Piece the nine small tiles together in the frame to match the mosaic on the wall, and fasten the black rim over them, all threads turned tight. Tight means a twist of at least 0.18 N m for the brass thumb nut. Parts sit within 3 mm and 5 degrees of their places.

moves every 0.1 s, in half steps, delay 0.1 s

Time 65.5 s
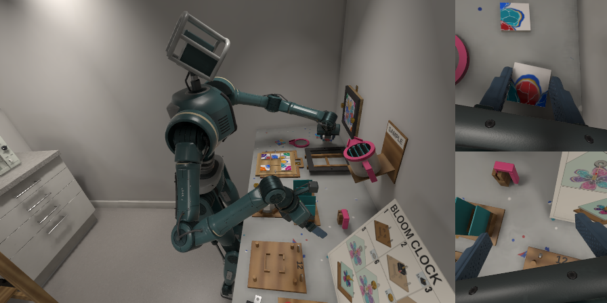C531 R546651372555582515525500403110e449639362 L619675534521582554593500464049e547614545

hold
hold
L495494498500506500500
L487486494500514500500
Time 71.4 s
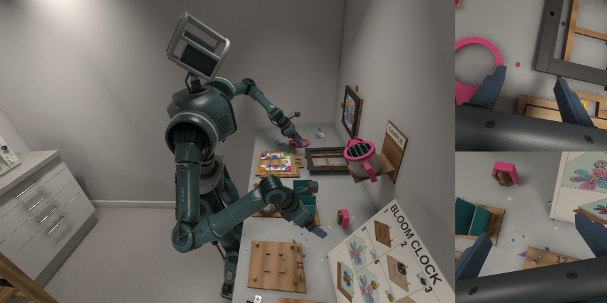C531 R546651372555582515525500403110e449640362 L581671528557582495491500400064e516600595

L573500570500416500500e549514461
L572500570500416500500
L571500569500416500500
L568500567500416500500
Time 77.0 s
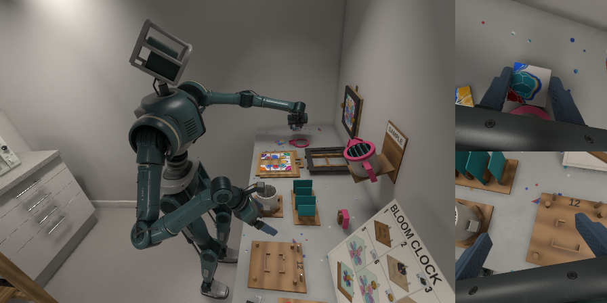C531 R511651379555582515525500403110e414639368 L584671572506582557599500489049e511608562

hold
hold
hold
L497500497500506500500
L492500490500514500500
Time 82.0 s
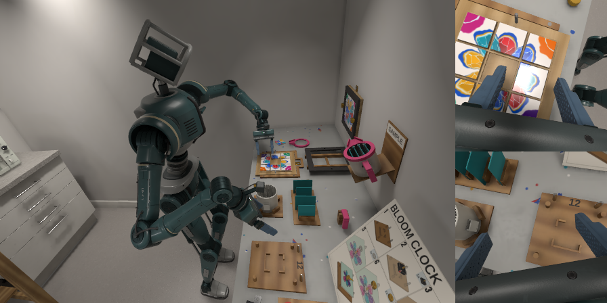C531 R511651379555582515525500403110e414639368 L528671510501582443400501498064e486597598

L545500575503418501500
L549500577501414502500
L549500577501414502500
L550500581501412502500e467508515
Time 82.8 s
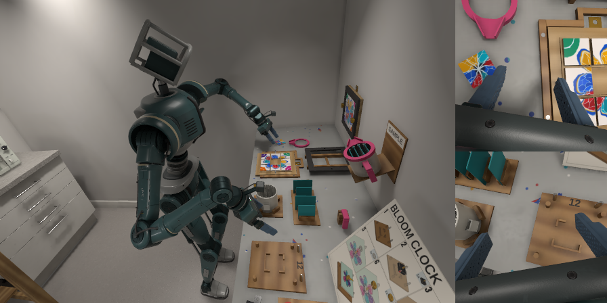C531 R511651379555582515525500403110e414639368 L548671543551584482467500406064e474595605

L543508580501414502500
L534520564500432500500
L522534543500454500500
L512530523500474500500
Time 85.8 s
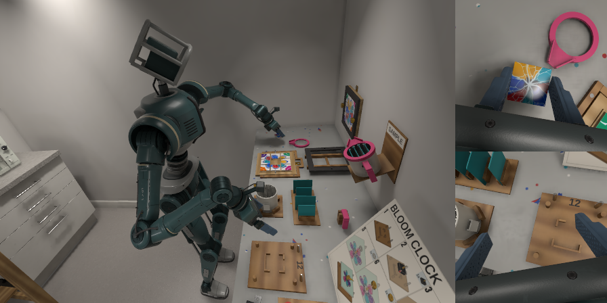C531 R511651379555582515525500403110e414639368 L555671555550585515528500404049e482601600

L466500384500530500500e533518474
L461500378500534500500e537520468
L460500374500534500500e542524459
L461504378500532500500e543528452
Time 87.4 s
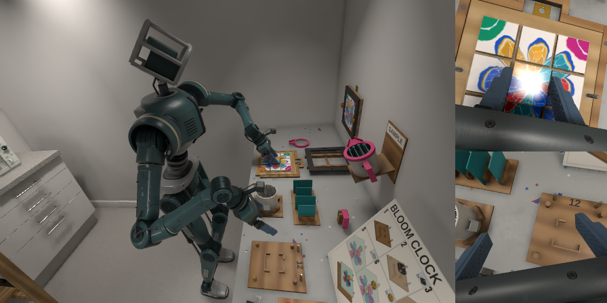C531 R511651379555582515525500403110e413639368 L540680505552585491483500402049e497615581

L500510500
L500506500500500500510
L500502500500500500507
hold
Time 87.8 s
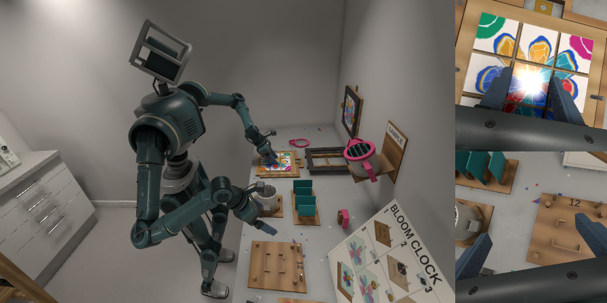C531 R511651379555582515525500403110e413639368 L540682505552585491482500402053e496615581

hold
hold
hold
L500478500
L500454500500500500490
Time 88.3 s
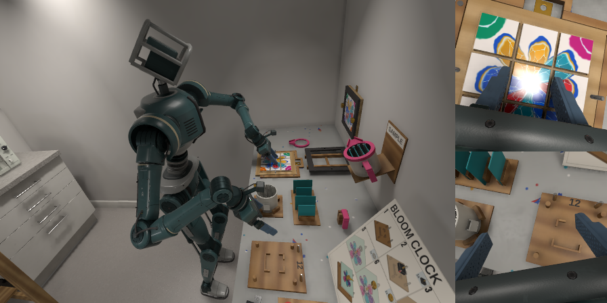C531 R511651379555582515525500403110e413639368 L540680505552585491482500402056e497615581

L504450500
L512458502
L539474506e511478500
L567492510e515480494
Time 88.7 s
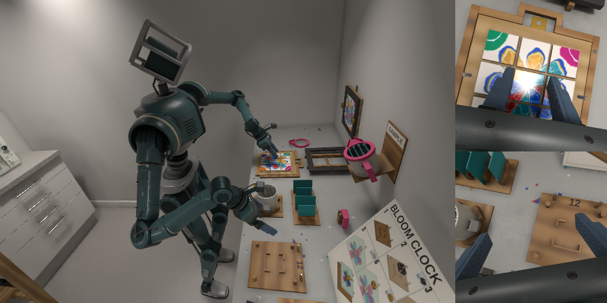C531 R511651379555582515525500403110e413639368 L542671505552585490482500402045e497611582

L593500512
L614498516
L621498518499502498500
L627498520
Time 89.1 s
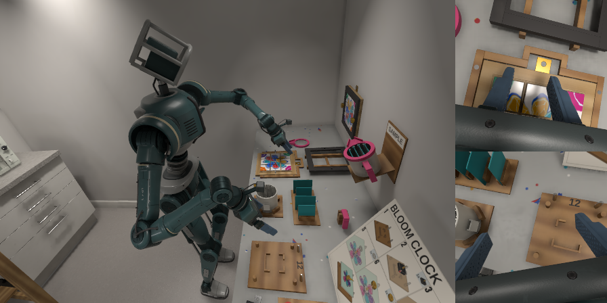C531 R511651379555582515525500403110e414639368 L568671509552585490482500402045e502608577

L626500518499500498500
L626498518e536492440
L620500519
L611498518501500497500
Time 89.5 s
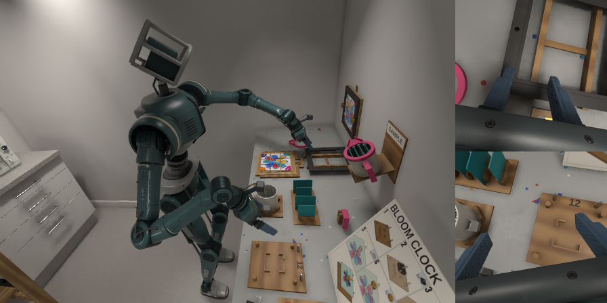C531 R511651379555582515525500403110e414639368 L592671512552585490482500402045e508607569

L591500513
L563502507
L535500505
L512500502
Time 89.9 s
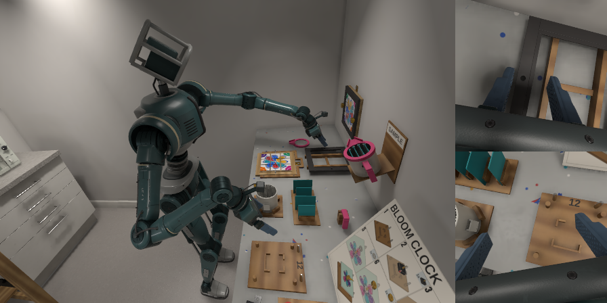C531 R511651379555582515525500403110e414639368 L609671515553584490482500402045e514607552

L503500501499500498500
hold
hold
hold
L501520502
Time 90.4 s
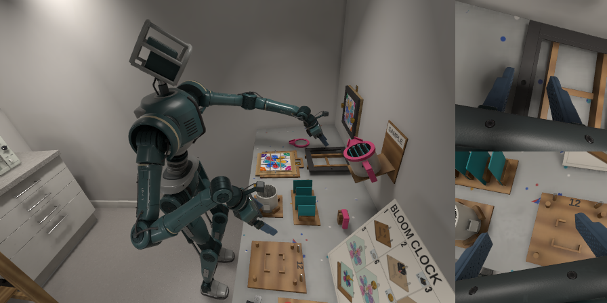C531 R511651379555582515525500403110e414639368 L610671515554584490482500402045e514607551

L503538503500500500496
L503538503
L501530502500500500493
L500520500
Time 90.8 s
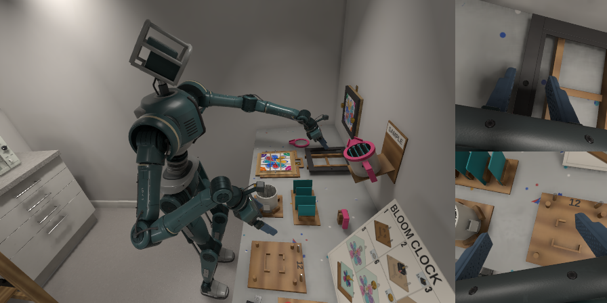C531 R511651379555582515525500403110e414639368 L611677515554584490482500402041e514610547

L500514500
hold
hold
L500500500500500500488
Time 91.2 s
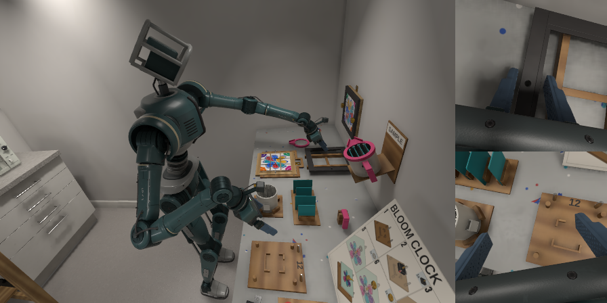C531 R511651379555582515525500403110e414639368 L611680515554584490482500402035e513612545

L500500500
hold
hold
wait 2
L500480500502500499490
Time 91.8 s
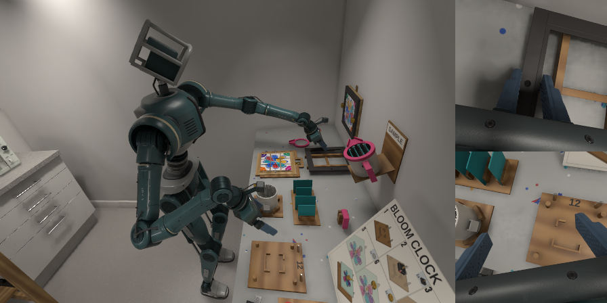C531 R511651379555582515525500403110e414639368 L611680515554584490482500402026e513612545

L500460500
L498454501
L492462501
L474476504
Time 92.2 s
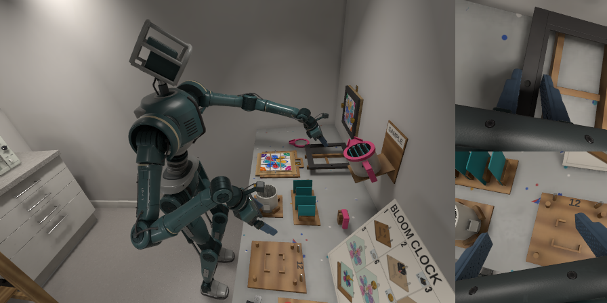C531 R511651379555582515525500403110e414639368 L610672516554584491482501402026e514609549

L449492508
L424498514
L409498515
L401500516
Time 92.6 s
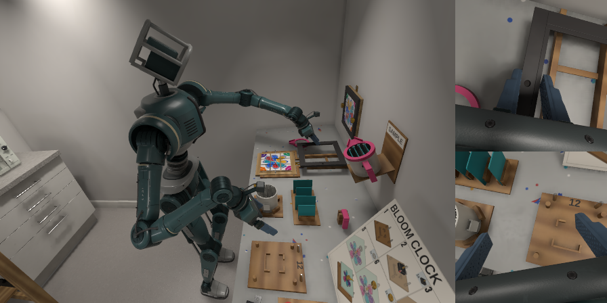C531 R511651379555582515525500403110e414639368 L594670518554583491482501402026e508607569

L399502517
L401502516e458490567
L399500517
L399500517
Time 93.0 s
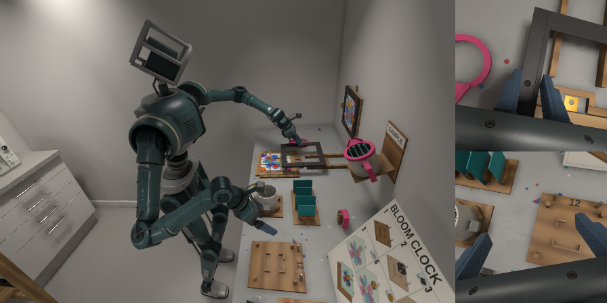C531 R511651379555582515525500403110e414640368 L572670522554584491482501402026e498605585

L399502517
L403502516
L409504515
L429510511
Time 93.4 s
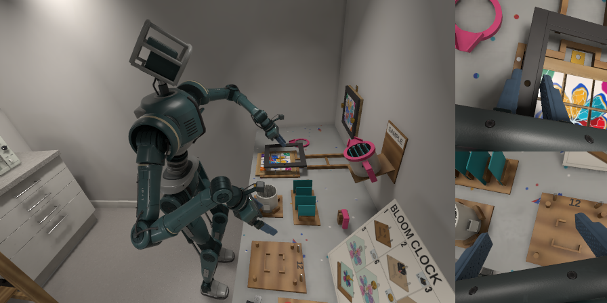C531 R511651379555582515525500403110e414640368 L553671525554584491482501402026e490604593

L451514507e482496514
L475514503
L492508501
L498504501
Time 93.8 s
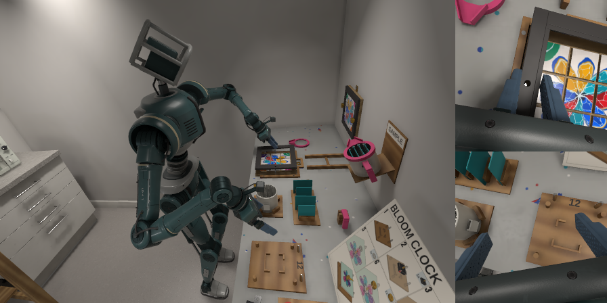C531 R511651379555582515525500403110e414639368 L544673527554584491482501402026e485604597

hold
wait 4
L502500499
hold
hold
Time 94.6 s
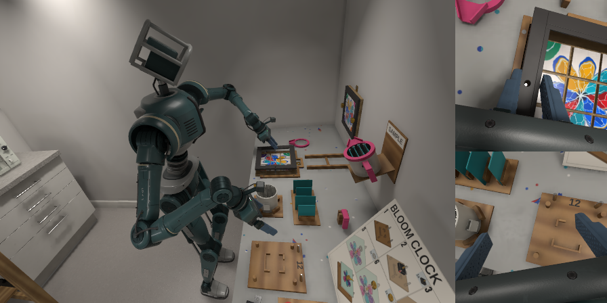C531 R511651379555582515525500403110e414640368 L544673527554584491482501402026e485604597

hold
L497500499498498501500
L496502500
L496504500498500501500
L498506501
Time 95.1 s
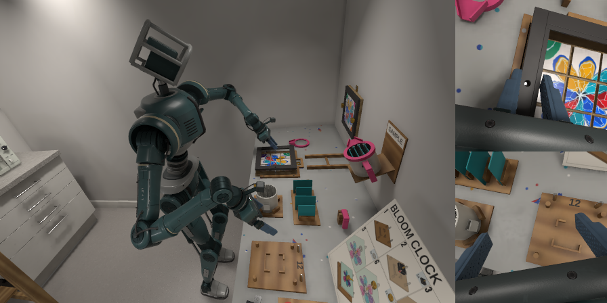C531 R511651379555582515525500403110e414640368 L544674527554584491483500401026e485604597

L500510500
L500514500
L500516500
L500518500
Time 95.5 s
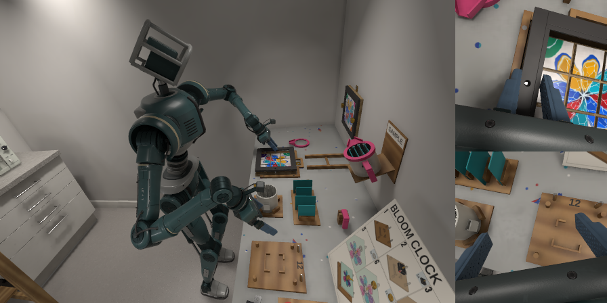C531 R511651379555582515525500403110e414640368 L544677527553584490483500402026e485605596

L498520501
L498520501
L500514500
L500508500
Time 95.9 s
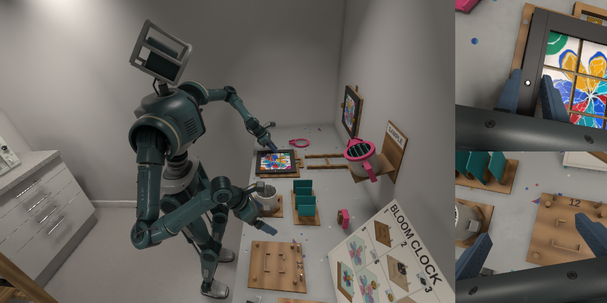C531 R511651379555582515525500403110e414640368 L544681527553584491483500401026e485607596

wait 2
L500500500
hold
L500500500502500499510
L500500500502500499508
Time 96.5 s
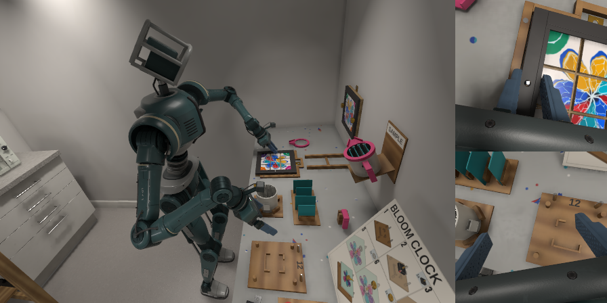C531 R511651379555582515525500403110e414640368 L544681527553584490483499402026e485607596

hold
hold
L500496500
L500476500
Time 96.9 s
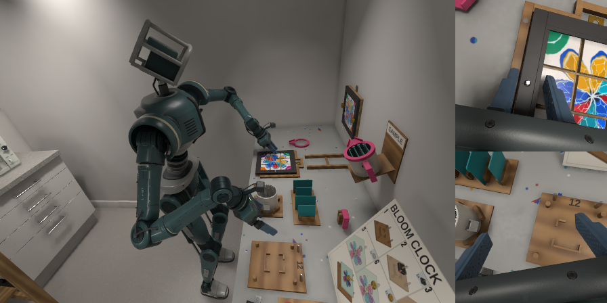C531 R511651379555582515525500403110e414640368 L544681527554584491483500402034e485607596

L500456500500500500512
L500452496500502500500
L506460487500504500500
L514476464500516500500
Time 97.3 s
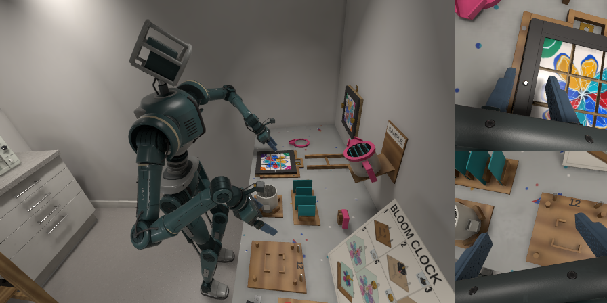C531 R511651379555582515525500403110e414640368 L544673526554584490482500402046e485604597

L525490434499528498500e536502472
L536498403499540498500e554506452
L543500381499550498500e563512436
L544500374499554498500e564506429
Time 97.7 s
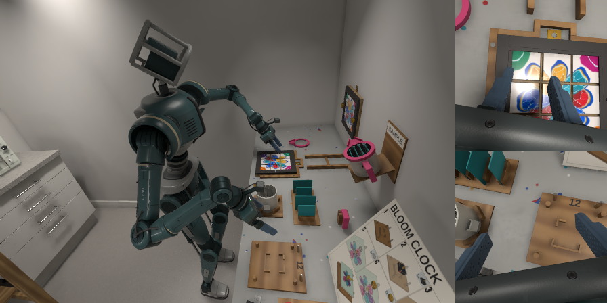C531 R511651379555582515525500403110e414639368 L550671510550583477458500409046e496606587

L543498372497554499500
L543498372497554497500
L544500374497556497500
L545502376497554497500
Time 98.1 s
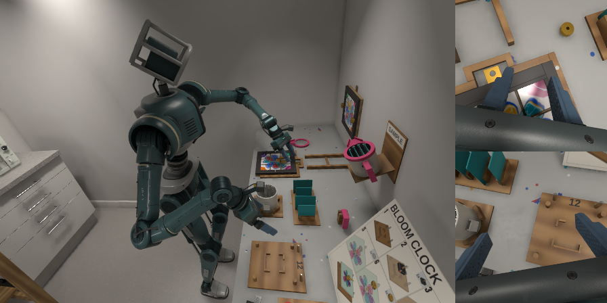C531 R511651379555582515525500403110e414639368 L559671482537582457425500434046e509606567

L540508385497550499500
L531524410497540499500
L520536438497528499500
L510534470499514498500
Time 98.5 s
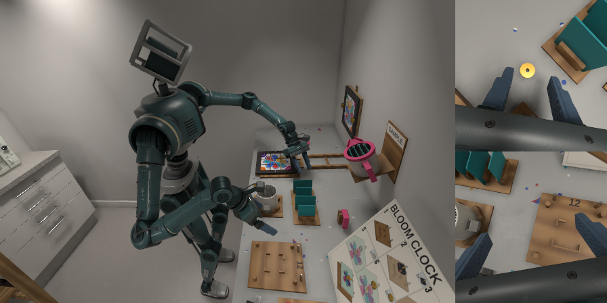C531 R511651379555582515525500403110e414639368 L567674459521581446407500463046e514610546

L503524490
L502512499500500500500
hold
hold
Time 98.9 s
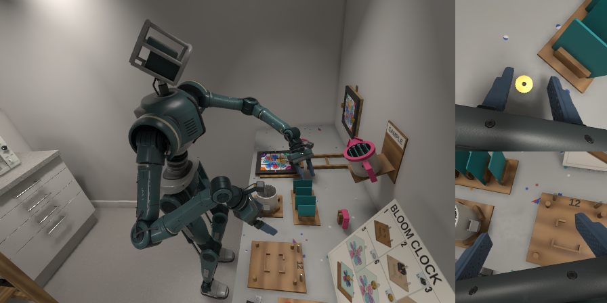C531 R511651379555582515525500403110e414639368 L568678456520581445406500467046e513612544

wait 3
L499502503
hold
L501500502
hold
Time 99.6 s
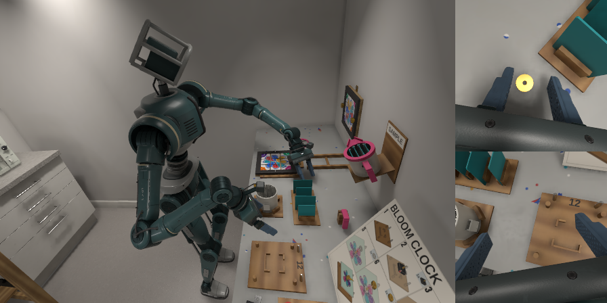C531 R511651379555582515525500403110e414639368 L568679457520581445406500466046e513612544

hold
L503512501
L504524500500500500495
L504528500
L504526500499500498492
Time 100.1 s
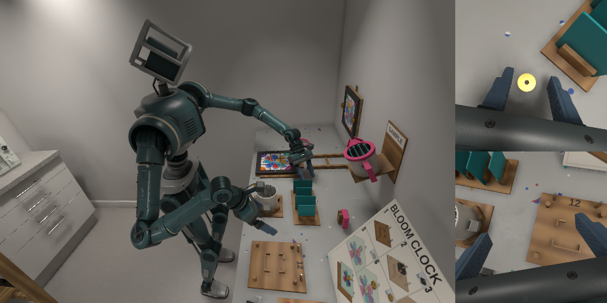C531 R511651379555582515525500403110e414639368 L569681457519581445406500466042e513614543

L502520499
L502512499
hold
hold
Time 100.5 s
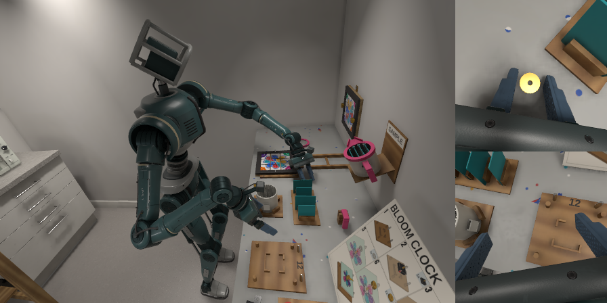C531 R511651379555582515525500403110e414639368 L570685457520581444406500466034e512616541

L498500501500500500487
hold
hold
hold
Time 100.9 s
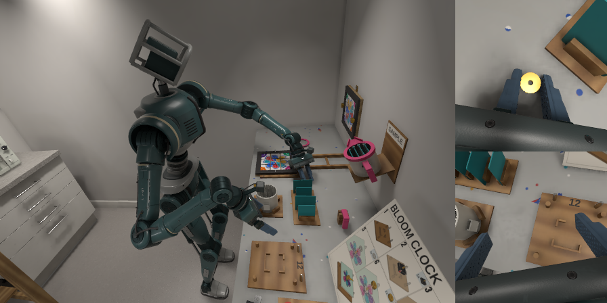C531 R511651379555582515525500403110e414639368 L569685457520581444406500466025e512616541

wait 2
L502468499501500502490
L500438500
L498430501500498500500
L491444506500494500500
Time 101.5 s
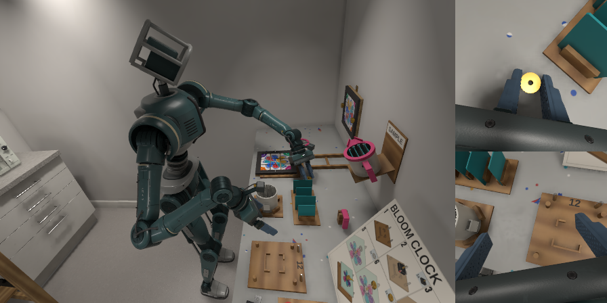C531 R511651379555582515525500403110e414639368 L570679457520581445406500466025e513613543

L475466519500478500500
L457486532500460500500e495480558
L444496538500450500500e486498557
L438500540501446502500e483512548
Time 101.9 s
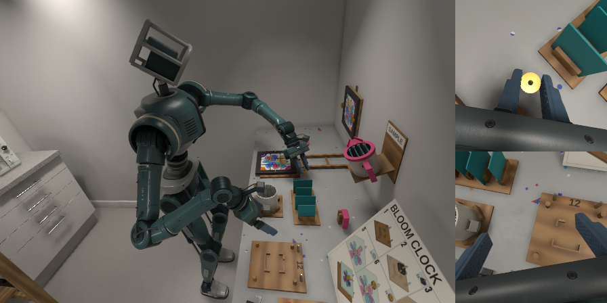C531 R511651379555582515525500403110e414639368 L563671462531581451415501447025e513607556

L439500542501446502500e482520535
L433500548500438500500e479530528
L419504556500424500500e478542515
L421508556500426500500e481546501
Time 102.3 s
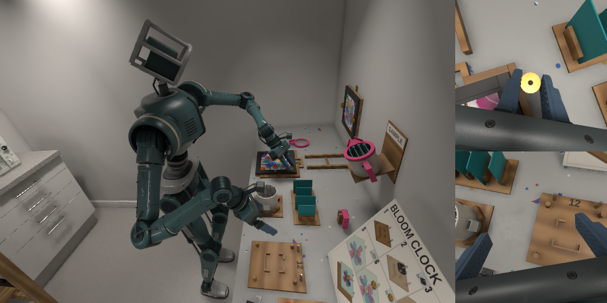C531 R511651379555582515525500403110e414639368 L548671473550581469447500415025e508613562

L440516544500442500500e484540493
L463520526500464500500
L483516511500484500500
L493510503
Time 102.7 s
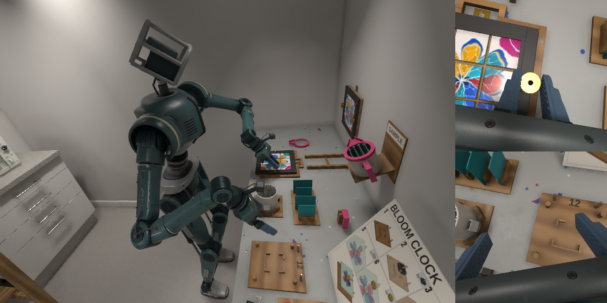C531 R511651379555582515525500403110e414639368 L536674481558581489481500402025e506620561

L498504501
L500502500
hold
hold
L498506501
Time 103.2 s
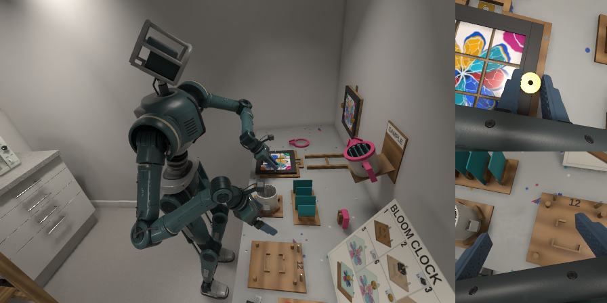C531 R511651379555582515525500403110e414639368 L536675481558581489482500402025e505620561

L497510503
L497510503
L498508501
L500508500
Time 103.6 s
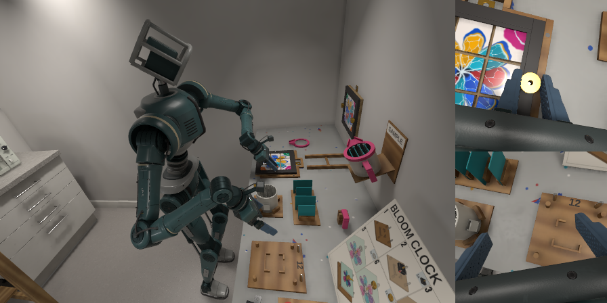C531 R511651379555582515525500403110e414639368 L535677481558581489482500402025e505621562

L500508500
L500508500
L500506500
hold
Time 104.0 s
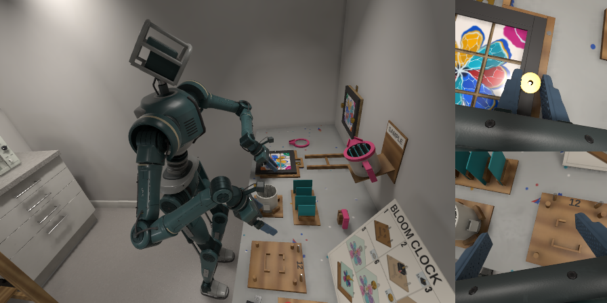C531 R511651379555582515525500403110e414639368 L535678481558581489482500402025e505622561

hold
hold
L500502500
L500504500500500500511
hold
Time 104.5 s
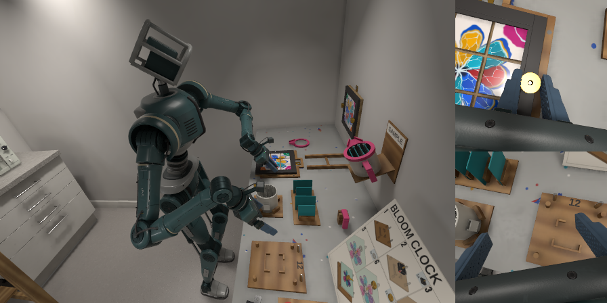C531 R511651379555582515525500403110e414639368 L535679481558581489482500402031e504622561

hold
hold
L500498500
L500480500
L500462500500500500510
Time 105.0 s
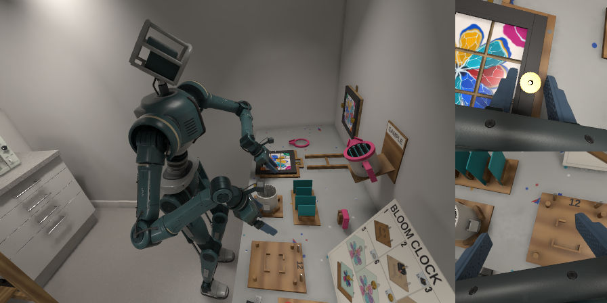C531 R511651379555582515525500403110e414639368 L535677481558581489482500402036e505621562

L497462499
L493472494
L479482485501500502500
L456494472500500506500
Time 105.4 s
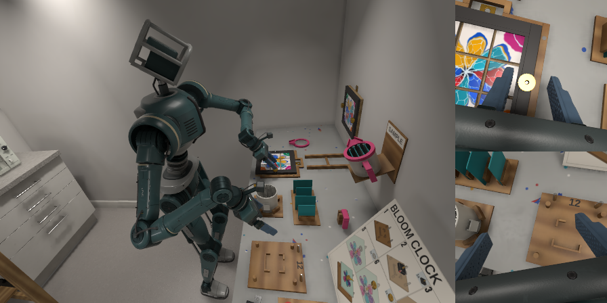C531 R511651379555582515525500403110e414639368 L534671481558581489482500402046e506620561

L436500459501500508500e508514451
L424502451501500508500e509516438
L420504446501500508500e516502427
L424510451501500508500e523480424
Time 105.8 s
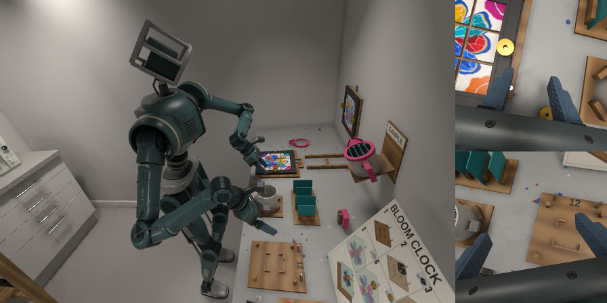C531 R511651379555582515525500403110e414640368 L520671471553584490482500402046e507622552

L441524461502500506500e521476433
L459536473502500506500e507494452
L478532487e497506477
L492522497
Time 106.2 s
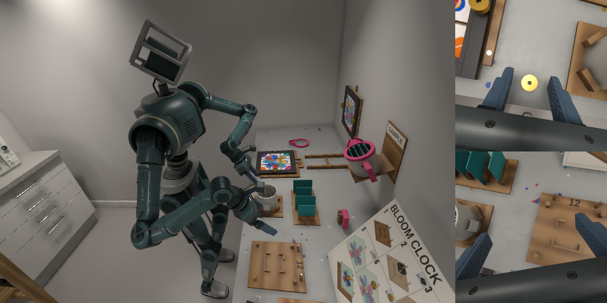C531 R511651379555582515525500403110e414639368 L508677464549587491482501402046e511620538

L500512500
L500504500
hold
hold
L504510499
